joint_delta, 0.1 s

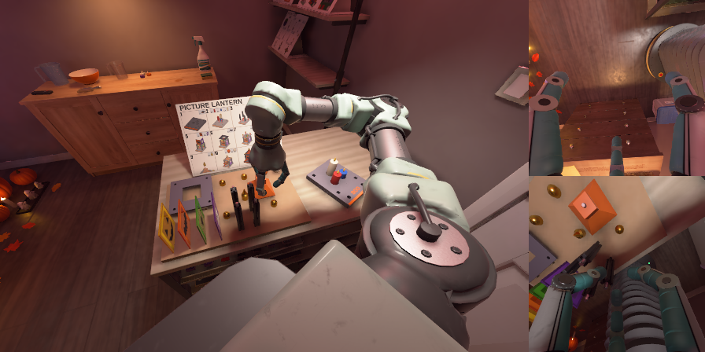R joints 79 64 -69 131 -132 127 22, 363 -296 196, 0 0 -100, -100 1 0, 36, tips 0 -26 147, 22 13 147, -23 13 147. L joints 48 96 -37 116 -123 121 -109, 308 502 236, 0 0 -100, 0 -100 0, 142, tips 0 82 147, 71 -41 147, -71 -41 147. Torso joints 376. Base. Head -40 46. Camera 86 -51 612, 53 -45 -72, -65 -76 0

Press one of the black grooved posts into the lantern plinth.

R496434493514494498514499i500500500m500500500 L501501499501502499501500 B500500500
